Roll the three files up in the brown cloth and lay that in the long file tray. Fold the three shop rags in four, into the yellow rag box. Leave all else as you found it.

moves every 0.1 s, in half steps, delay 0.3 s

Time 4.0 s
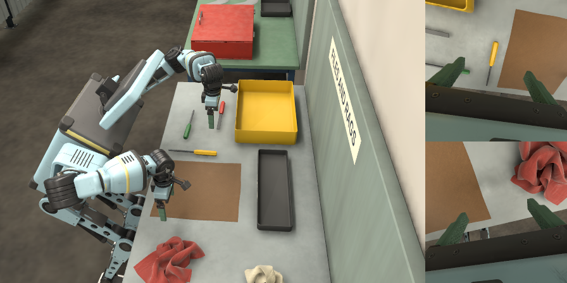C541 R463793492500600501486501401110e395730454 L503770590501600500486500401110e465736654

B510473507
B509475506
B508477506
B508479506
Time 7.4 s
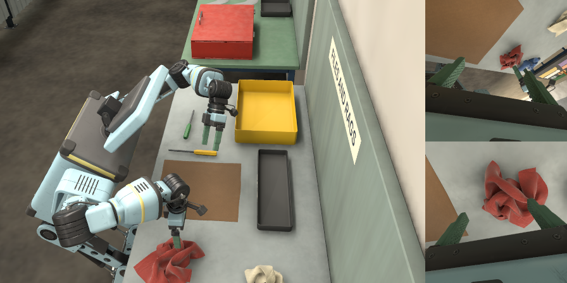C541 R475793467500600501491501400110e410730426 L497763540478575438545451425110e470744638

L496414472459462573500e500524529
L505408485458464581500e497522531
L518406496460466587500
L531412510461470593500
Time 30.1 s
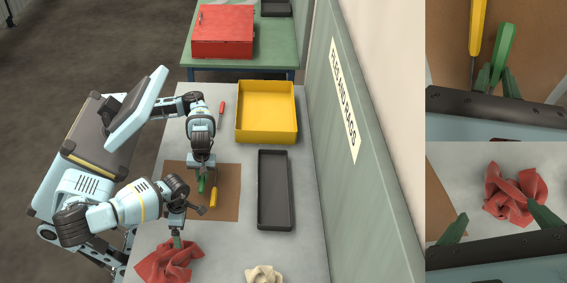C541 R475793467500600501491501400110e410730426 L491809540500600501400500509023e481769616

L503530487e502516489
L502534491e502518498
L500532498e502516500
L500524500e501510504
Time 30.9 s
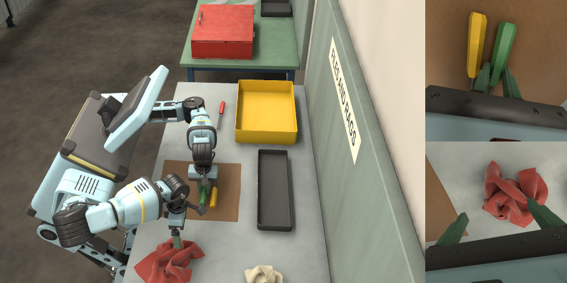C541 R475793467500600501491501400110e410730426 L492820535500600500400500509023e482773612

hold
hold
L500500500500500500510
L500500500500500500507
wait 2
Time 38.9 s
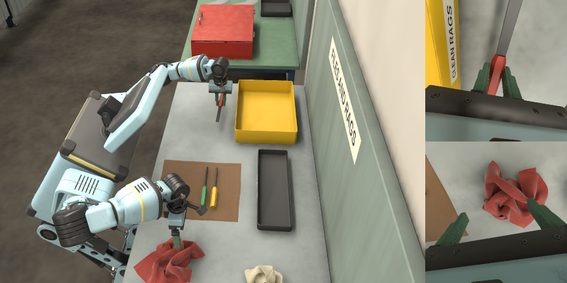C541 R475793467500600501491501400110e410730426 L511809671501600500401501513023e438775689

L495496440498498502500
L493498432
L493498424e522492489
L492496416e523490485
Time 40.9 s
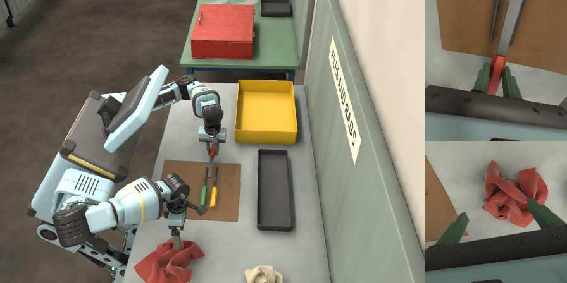C541 R475793467500600501491501400110e410730426 L501808575500600501401500510023e475768647

L494500444e512496452
L496500456
L497500466
L496510474
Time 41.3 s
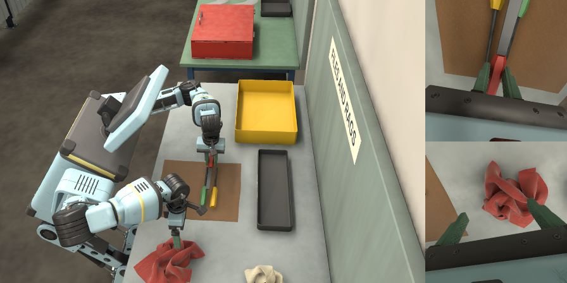C541 R475793467500600501491501400110e410730426 L499808561500600501400500509023e479766634

L498520480
L499528486
L500530492
L499526496
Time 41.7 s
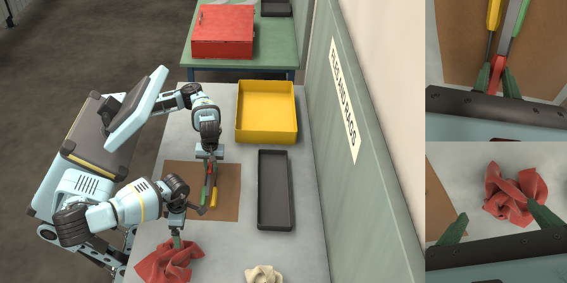C541 R475793467500600501491501400110e410730426 L498810554500600500400500509023e480767629

L500520500
L500514500
L500512500
hold
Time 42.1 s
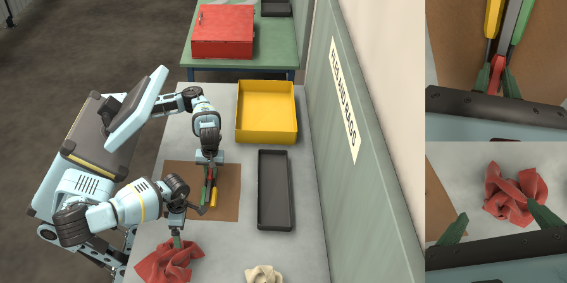C541 R475793467500600501491501400110e410730426 L498816553500600500400500509023e481770628

hold
hold
L498500500
L498502500500500500510
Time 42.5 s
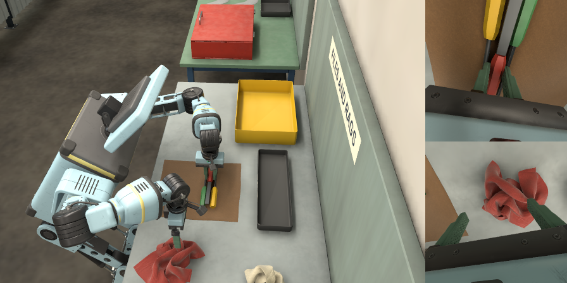C541 R475793467500600501491501400110e410730426 L498817553500600500400500509023e481771628

L498502500500500500509
hold
hold
hold
hold
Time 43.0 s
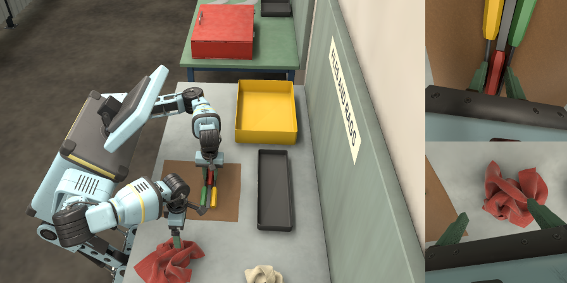C541 R475793467500600501491501400110e410730426 L498817553500600500400500509032e481771628

L502478502
L502456502500500500504e496470501
L502454502
L504466501
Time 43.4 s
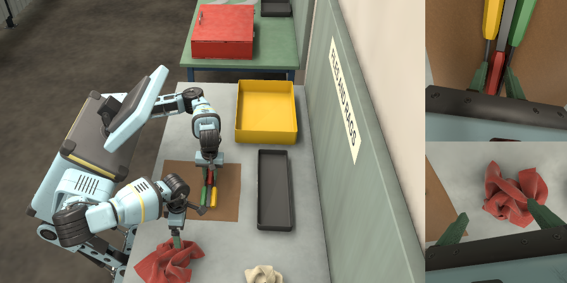C541 R475793467500600501491501400110e410730426 L498816553500600500400500509032e481771628

L511478504
L520488508
L531492512
L542492515
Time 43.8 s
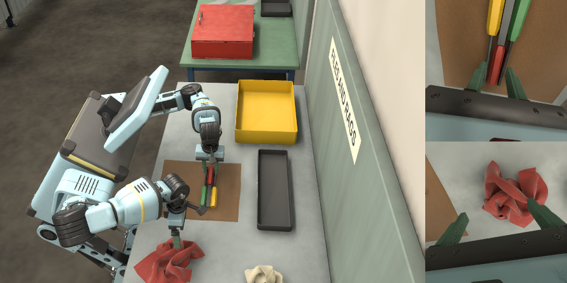C541 R475793467500600501491501400110e410730426 L499808554500600500400500509036e480766628

L553494519
L564496523
L573498525
L573500525e501498485
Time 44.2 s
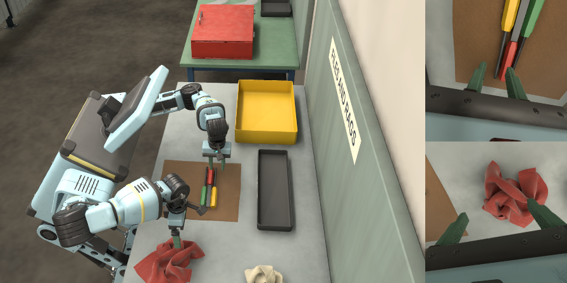C541 R475793467500600501491501400110e410730426 L509806557500600500400500509036e480766628

L546500514e498496492
Le498494498
L500500500
hold
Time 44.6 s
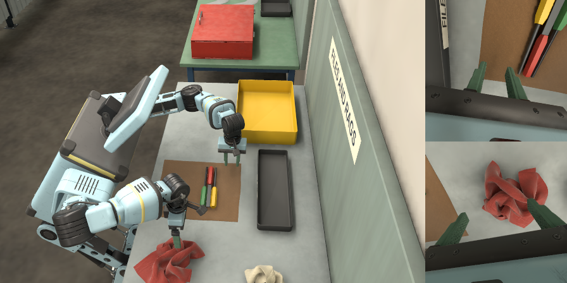C541 R475793467500600501491501400110e410730426 L522806562499600500400499509036e480766625

hold
hold
R499498496
R500494490502500498500
R499492484503500495500
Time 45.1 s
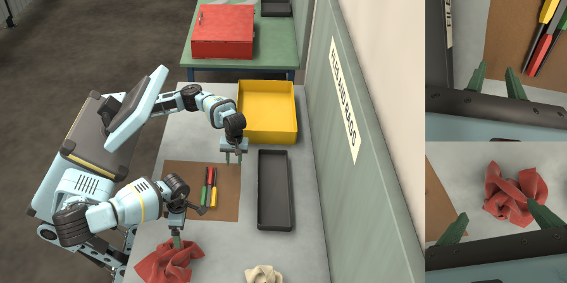C541 R475793467500600501491501400110e410730426 L522806562500600500400500509036e480765625

R498490480503500495500
R497488478503500495500
R498486474503500495500e475510487
R495484468505500493500e468514485
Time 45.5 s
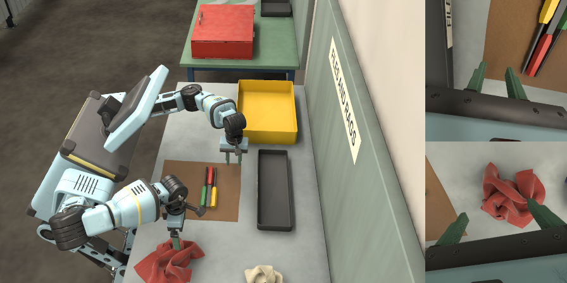C541 R475791464503600503491503400110e406732423 L522806562500600500400500509036e480765625

R493484467507500492500e465520479
R492484465508498492500e466526477
R494486462508496490500e464532475
R491488461508496490500e464538475
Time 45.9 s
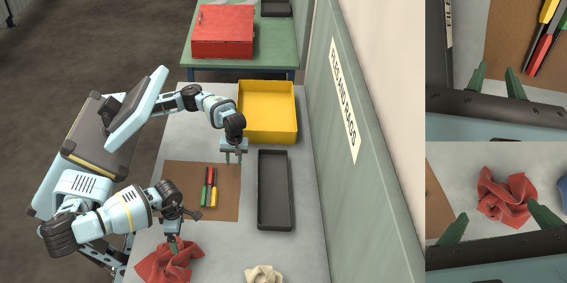C541 R474788457508599506492507401110e400736420 L522806562500600500400500509036e480765625

R489490461510496490500e464544475
R490492463510494488500e466550475 L500500500
R490494465510492488500e470554476
R493498469512490487500e475556479
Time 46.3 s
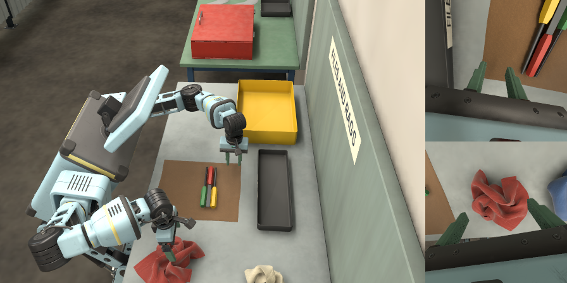C541 R472785449516598514496515401110e392744414 L522806562500600500400500509036e480765625

R494500475513488487500e481566480
R496504480513484487500e487574480
R501508485513482485500e497572484
R507508492513480483500e508574488
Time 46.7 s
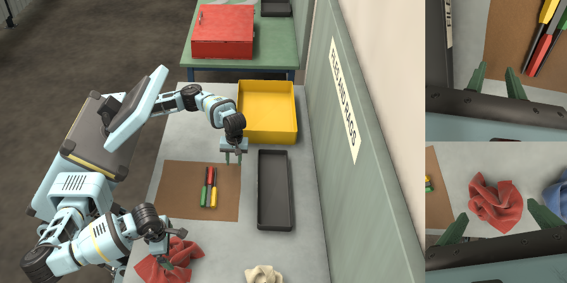C541 R470784442525594524505524403110e386758409 L522806562500600500400500509036e480765625

R511508502513478483500e519578492
R516510509513474483500
R520508518510470481500e537572500
R525502529508468480500e557580506
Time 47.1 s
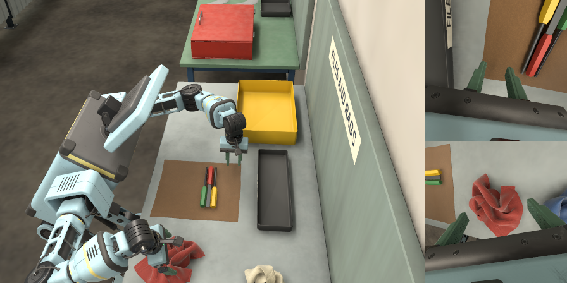C541 R471786440531587538523531408110e387775406 L522806562500600500400500509036e480765625

R534498544507462478500e568574512
R538494551507462478500e571556517
R539488555505462476500e577544522
R540480561503462477500
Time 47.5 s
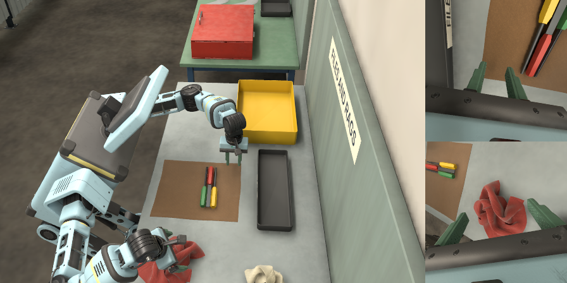C541 R476787446533579552550532420110e398790407 L522805562500600500400500509036e480765625

R543474566504462479500
R547468572504464481500
R548468578502464481500e591496541
R548474586499464486500e588482544
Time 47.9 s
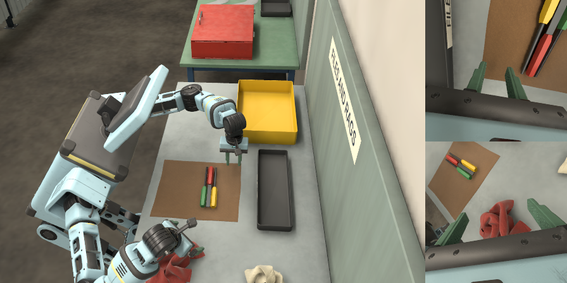C541 R485783459529572563576523439110e417798413 L522806562500600500400500509036e480765625

R546488590495468495500e583476549
R545504591490472500500e575472551
R539518586486476503500e564470547
R534526581485480505500e555470545
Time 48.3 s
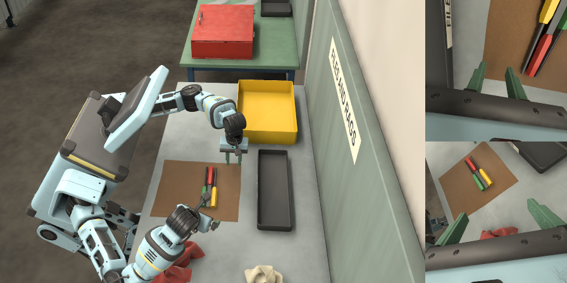C541 R496777478517570569591515462110e437795423 L522806562500600500400500509036e480765625

R529526576483484506500e549466545
R526524570480484504500e545462545
R522524565478484503500e539462545
R519524559478486501500e534460544
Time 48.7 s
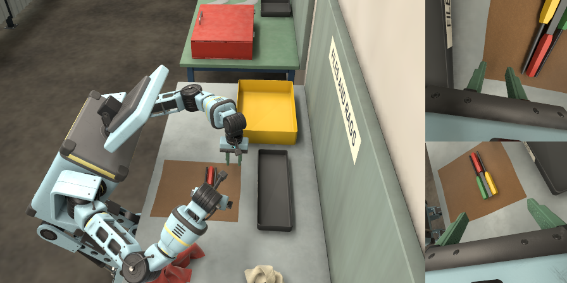C541 R504782496503579562596515476110e450788434 L522806562500600500400500509036e480765625

R518524553478488501500e527460541
R516522546475490499500e526462543
R514520538475492497500e524458542
R515518531475492497500e519458541
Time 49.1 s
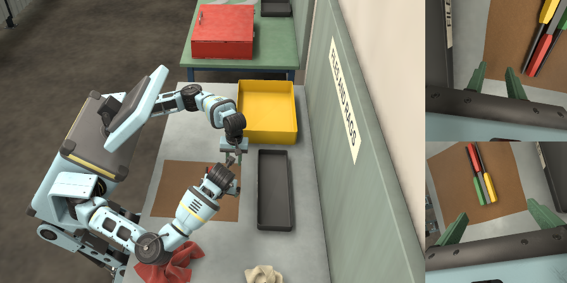C541 R509788509495588548598514485110e458779444 L522806562500600500400500509036e480765625

R513514524477494497500e517462539
R513512520479494496500e512464534
R514512515479496496500e509466533 Le500500498
R513508512481496496500e507466531
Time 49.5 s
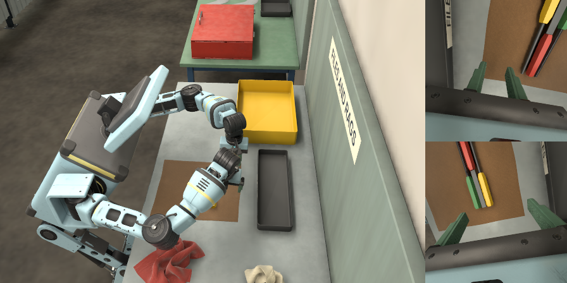C541 R512792517494595529599510489110e463770453 L522806562500600500400500509036e480765625

R512508508481498496500e504470528
R511504504483498496500e504474526
R511502502485498495500e503480522
R510500500487498495500e500480516
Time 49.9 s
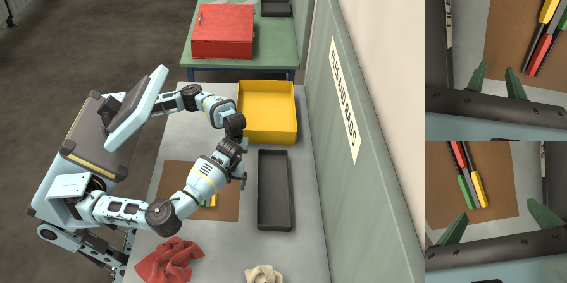C541 R515794519496599514599506490110e464763460 L522806562500600500400500509036e480765625

R508502500489500496500e501486516
R506500501491500498500e501488514
R504500499493500497500
R504500499496500499500
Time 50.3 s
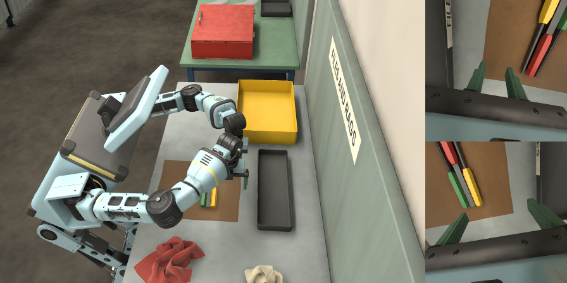C541 R517794519499600504600501491110e465759465 L522806562500600500400500509036e480765625

R502500500
hold
hold
R502526502500500498481 L502510500
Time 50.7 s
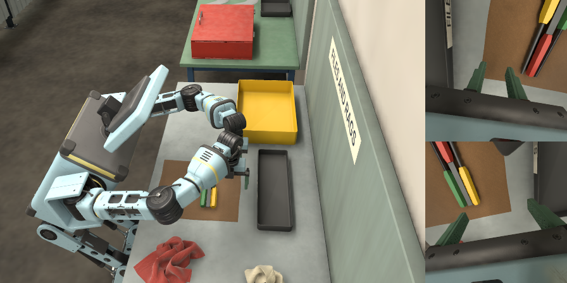C541 R518795519500600500600500491110e465757466 L522806562500600500400500509036e480765625

R507552505500500498461 L503520497500500500497
R509560504e506522499 L505524497
R509554502500498500460 L504522499
R505546503500498500473 L502522500
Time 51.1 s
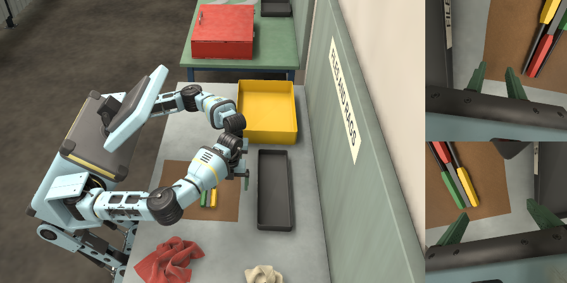C541 R519800520500600500600500491093e466760466 L523808561500600500400500509035e480767625

R505544503500500500468 L502522500
R505540503 L502522498
R502536502 L502522500
R500528500 L500524500
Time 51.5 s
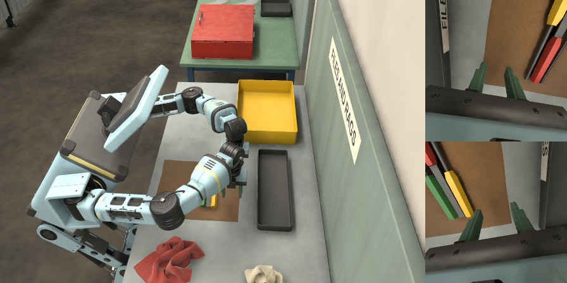C541 R520811521500600500600500492038e467765466 L523813561500600500400500509033e481769625

R500526500 L500524500
R500522500 L500522500
R500518500 L500518500
R500512500 L500514500
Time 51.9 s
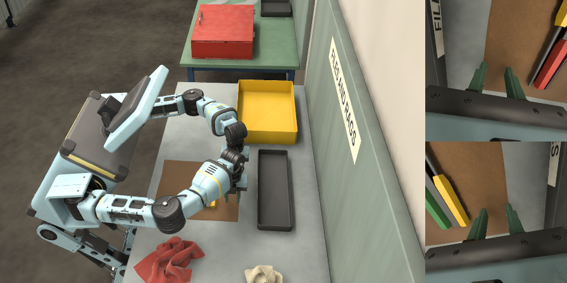C541 R520818521500600500600500491033e467769465 L524818561500600500400500509033e481772625

R500510500 L500510500
R500506500 L500506500
R500504500 L500504500
hold
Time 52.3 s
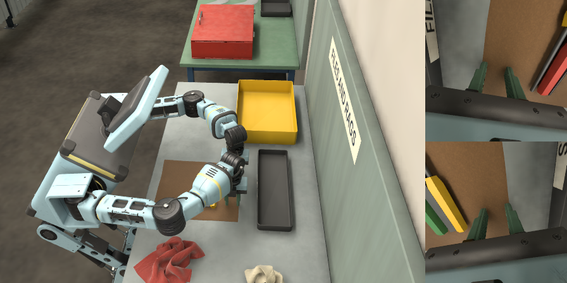C541 R520821521500600500600500491033e467771465 L524821561500600500400500509033e481774625

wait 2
R500502500
R500504500500500500494 L500506500500500500494
hold
R498502500500500500494 L496504501500500500493
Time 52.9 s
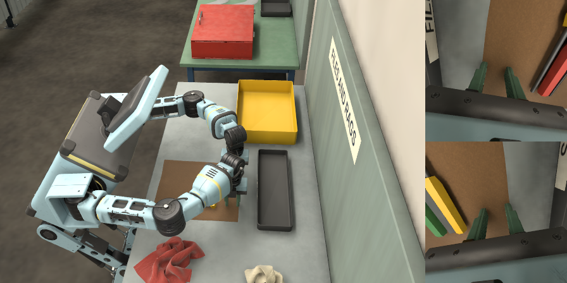C541 R520822521500600500600500491033e467771465 L524821561500600500400500509033e481774625

R496502499
R496502499500500500495 L494504501500500502495
R494502501 L492504502
R494502501500500500494 L492504502500498502495
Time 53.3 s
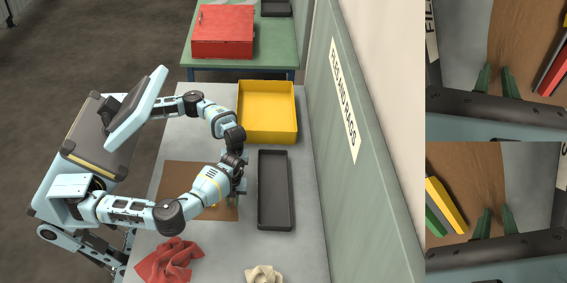C541 R520822521501600500600499491021e467771464 L523821561501600500400501509020e481774626

R494502499 L492504502
R494502499500500500497 L492504502500500500497
R494502499 L494504501
R496502501500500500495e500494500 L494504501500500502495
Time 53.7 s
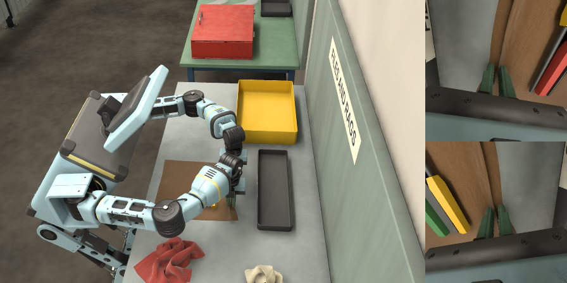C541 R519822521501600500600499491010e467771463 L522821561500600500400500509010e481774627

R496502501
L496506501
hold
hold
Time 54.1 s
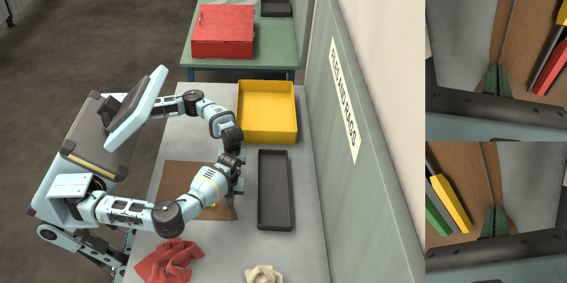C541 R518822521501600500600499491002e467770463 L521821561500600500400500509001e481774627

R500502500
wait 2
R500490500499500494500 L500494500501500494500
R498480500499500486500 L498484500499500486500
R494472501500500482500 L494476501498500482500
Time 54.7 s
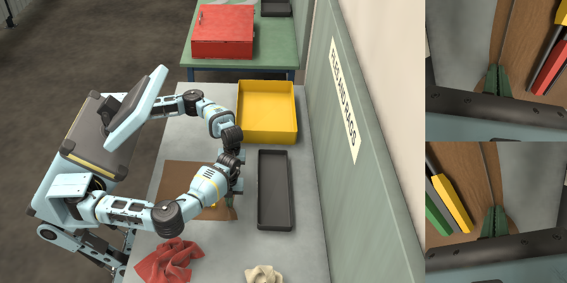C541 R517822521501600500600499491002e467770463 L521821561500600500400500509001e481774628

R490472500500500480500 L490474500498500480500e493476524
R488470501499500476500 L486472501499500476500
R484470501498500472500 L484470501498500472500
R478472503497500470500e481474471 L478472503497500470500
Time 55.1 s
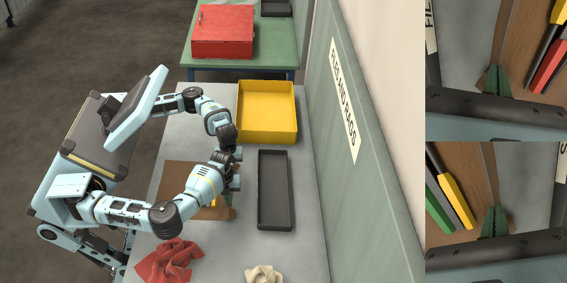C541 R516817521514599499599486491002e464767458 L519817561513599499401513509001e480771632

R474474502497500468500 L474474502497500470500
R470480503497500468500 L470480503497500468500
R468486503497500470500 L468484503499500467500
R466492501497500470500 L466490503499500469500e491482516
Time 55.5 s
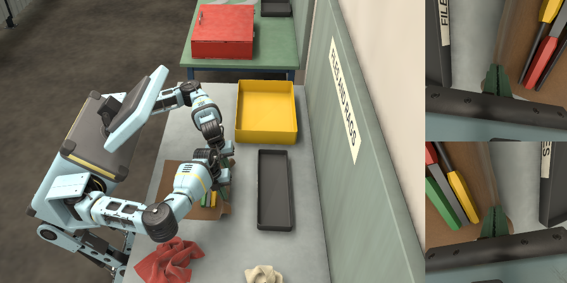C541 R511811522536593497593464492002e461762452 L515811562535594497407535508001e478767639

R466492501497500470500 L466494503499500469500
R466496501498500472500 L466498501498500472500
R466502501498500472500 L466502501498500474500
R468506503498500472500 L468506503498500474500
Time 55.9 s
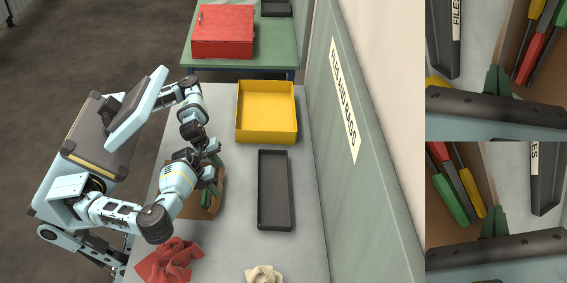C541 R504808522557582495582443493002e458759449 L507808563557582495418557507001e476764643

R468510503496500474500 L470510503498500474500
R480506502499500486500 L482506502499500484500
L494502501501500496500
R502500500500500500500
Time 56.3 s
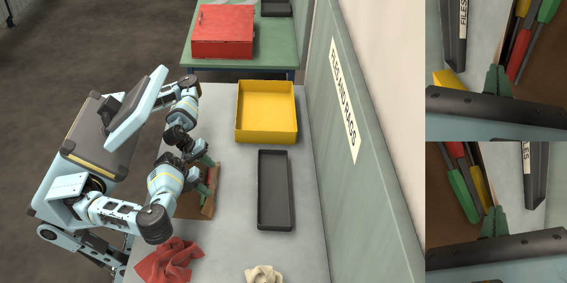C541 R496809523573568494568427494002e459760450 L500809563573568493432573506001e476765642

hold
hold
hold
hold
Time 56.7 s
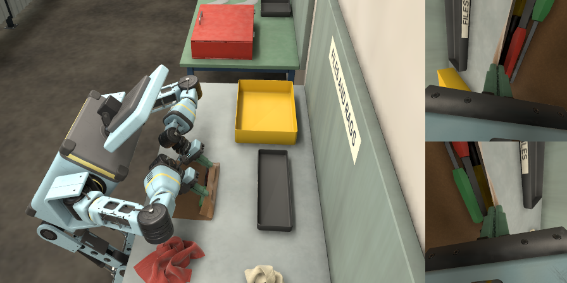C541 R496809523574567494566426494002e459760450 L499809563574567494433574506001e476765642

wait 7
R488504501499500494500 L488504501499500496500
R478506501500500492500 L478506501498500492500
R474508502500500490500e506498509 L474508502500500490500
R476508501498500492500 L476508501500500490500
R478510503499500496500 L478510503
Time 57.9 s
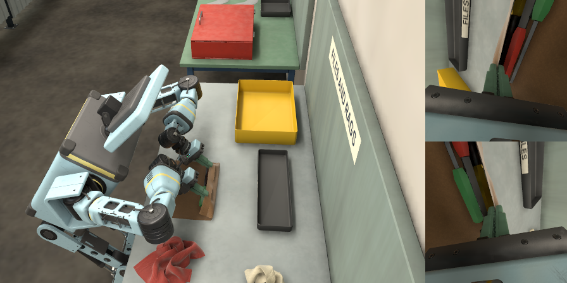C541 R494810523576565494565424495002e460761451 L497810563575566493435575506001e477766641

R478512503 L478510503
R480510500 L480510500
R482510500 L482510502
R490508500 L488508501
